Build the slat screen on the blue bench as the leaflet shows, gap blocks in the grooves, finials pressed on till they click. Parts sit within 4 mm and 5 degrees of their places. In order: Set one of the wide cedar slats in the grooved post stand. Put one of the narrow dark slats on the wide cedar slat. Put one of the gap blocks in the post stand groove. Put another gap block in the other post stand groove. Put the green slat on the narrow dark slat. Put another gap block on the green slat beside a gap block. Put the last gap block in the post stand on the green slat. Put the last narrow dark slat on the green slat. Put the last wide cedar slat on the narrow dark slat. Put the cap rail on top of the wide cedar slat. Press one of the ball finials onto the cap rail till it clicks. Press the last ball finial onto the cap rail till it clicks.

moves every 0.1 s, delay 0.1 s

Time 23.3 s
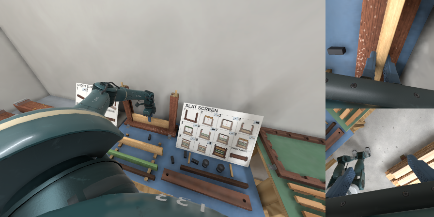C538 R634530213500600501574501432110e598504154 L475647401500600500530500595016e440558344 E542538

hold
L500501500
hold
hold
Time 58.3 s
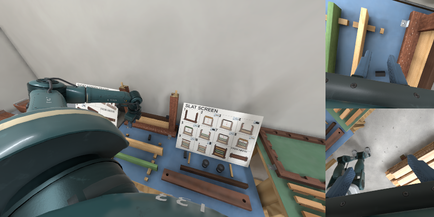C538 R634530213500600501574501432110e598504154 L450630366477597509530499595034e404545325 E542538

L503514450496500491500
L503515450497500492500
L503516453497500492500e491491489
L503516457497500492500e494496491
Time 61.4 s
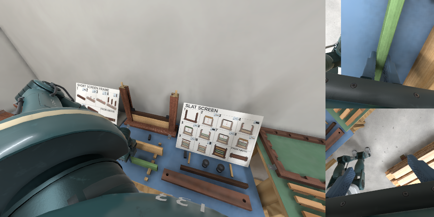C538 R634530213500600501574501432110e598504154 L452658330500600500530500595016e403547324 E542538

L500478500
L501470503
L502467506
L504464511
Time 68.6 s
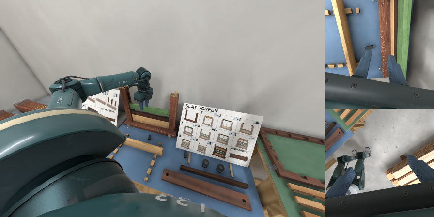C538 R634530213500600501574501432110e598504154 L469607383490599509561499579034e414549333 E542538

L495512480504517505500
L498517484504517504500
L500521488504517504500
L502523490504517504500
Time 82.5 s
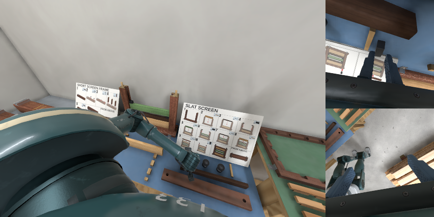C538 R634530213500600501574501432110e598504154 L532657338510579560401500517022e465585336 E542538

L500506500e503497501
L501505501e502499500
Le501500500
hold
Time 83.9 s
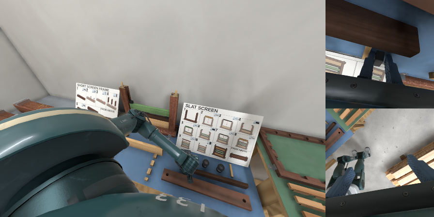C538 R634530213500600501574501432110e598504154 L533662338510579560401500517022e467585335 E542538

hold
hold
hold
hold
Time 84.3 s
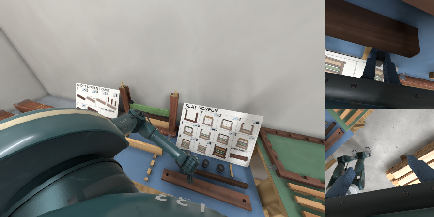C538 R634530213500600501574501432110e598504154 L533662338510579560401500517015e467585335 E542538

hold
L500489500
L500477500
L499469502500502500500
L497466504500504500500
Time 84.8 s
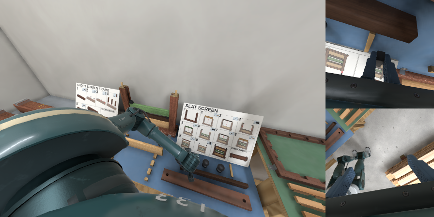C538 R634530213500600501574501432110e598504154 L532654338511579560402500518015e465582338 E542538

L494463507500509500500e481475514
L491462510500513500500e474470514
L489462512500515500500e466468512
L488463513500516500500
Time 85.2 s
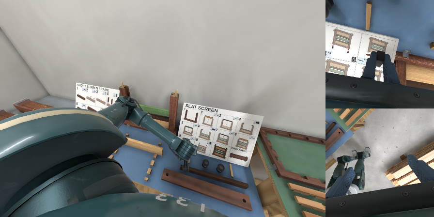C538 R634530213500600501574501432110e598504154 L529637342522579557406500535015e454569343 E542538

L488465514500517500500
L488464514500518500500
L487464514500518500500
L486464514500518500500
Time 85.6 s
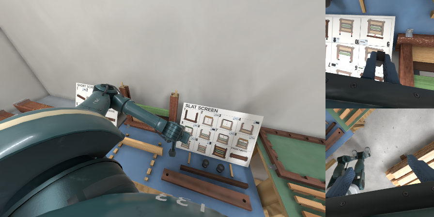C538 R634530213500600501574501432110e598504154 L523621348536579549419500559015e435556343 E542538

L486465513500518500500
L486464514500519500500
L487465513500519500500
L486464514500519500500
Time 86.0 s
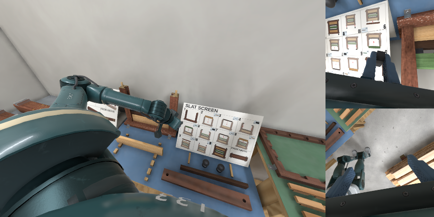C538 R634530213500600501574501432110e598504154 L517605353548579537439500579015e418547336 E542538

L486464514500519500500
L486464513500519500500
L487467513500518500500
L487469515500519501500
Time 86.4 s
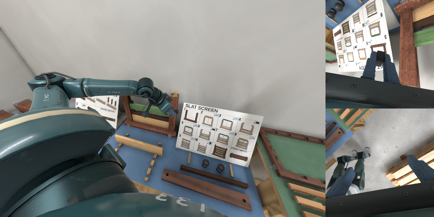C538 R634530213500600501574501432110e598504154 L511590359557579523462500593015e408544328 E542538

L489473518500519500500
L492478520500519500500
L495483524500519500500
L498487528500519500500
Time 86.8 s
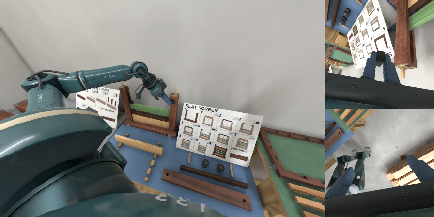C538 R634530213500600501574501432110e598504154 L507580369561579506490501599015e409543329 E542538

L499493531500519500500
Re500500500 L501496532501519500500e527495519
L502500532501517500500
L503502531501515500500
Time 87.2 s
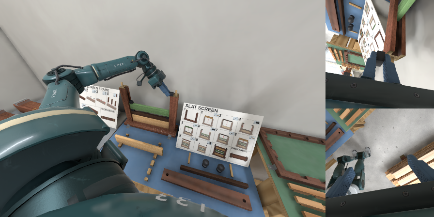C538 R634530213500600501574501432110e598504154 L507577382560579489518500598015e420541337 E542538

L502503524500511500500
L501502517500507500500
L500501509501504500500
hold
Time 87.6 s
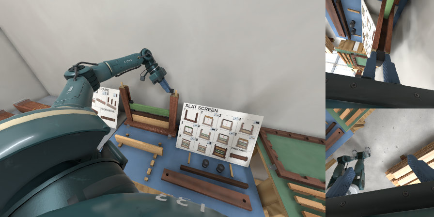C538 R634530213500600501574501432110e598504154 L508578390558579481530500595015e429541342 E542538

hold
hold
L500505500
L500510499
L500512499
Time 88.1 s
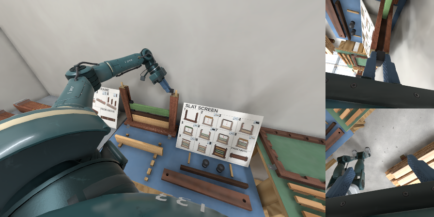C538 R634530213500600501574501432110e598504154 L508580390558579481530500595015e429542342 E542538

L500511500
L500512501
L500515501
L500522500
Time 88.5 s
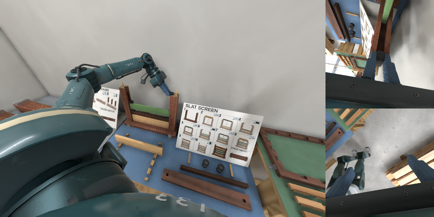C538 R634530213500600501574501432110e598504154 L508585390558579481530500595015e429544342 E542538

L500528500
L500532500
L500533500
L500533500
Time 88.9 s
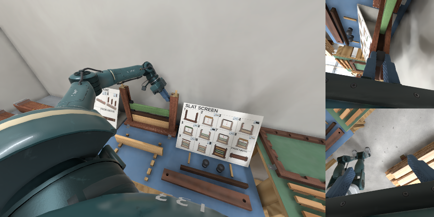C538 R634530213500600501574501432110e598504154 L508597390558579481530500595015e430548342 E542538

L500531500
L500525500
L500519500e503504501
L500513500e503501501
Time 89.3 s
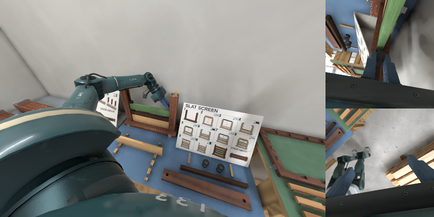C538 R634530213500600501574501432110e598504154 L508610390558579481530500595015e431551342 E542538

L500508500
L499505500
hold
hold
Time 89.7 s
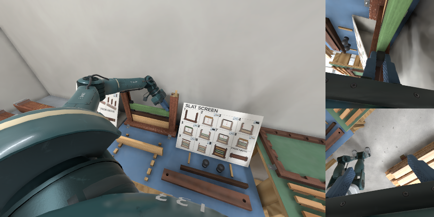C538 R634530213500600501574501432110e598504154 L508613390558579482530500595015e432551343 E542538

hold
L499501500499500500519
hold
hold
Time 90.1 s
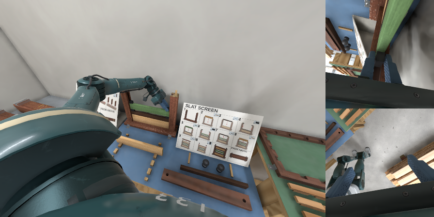C538 R634530213500600501574501432110e598504154 L508613390558579481530501595029e432551343 E542538

hold
hold
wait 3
L497491501
L492480501
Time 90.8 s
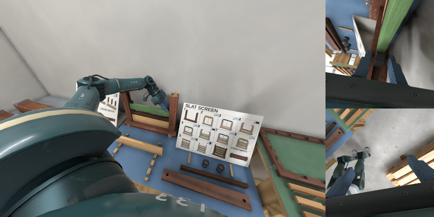C538 R634530213500600501574501432110e598504154 L508613390558579481530501595034e432551343 E542538

L484473494501500502500
L478473484501500503500
L475482470501500505500
L477494459502500506500
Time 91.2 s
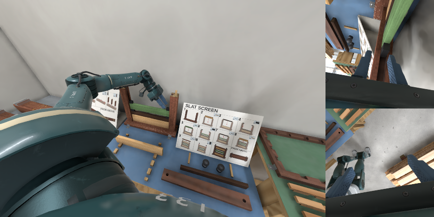C538 R634530213500600501574501432110e598504154 L500602385556581482530500595034e420546337 E542538

L488505454502500507500
L501512454502500508500
L514516457502500509500
L523519460502500508500
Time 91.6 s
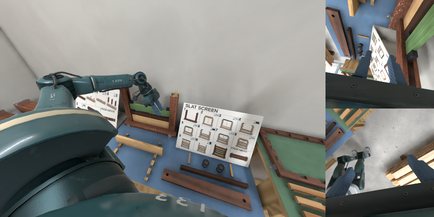C538 R634530213500600501574501432110e598504154 L497605366546587486530500595034e412545332 E542538

L529520465502500507500
L533520467502500507500e526503518
L535520470502499507500
L536520471502499507500
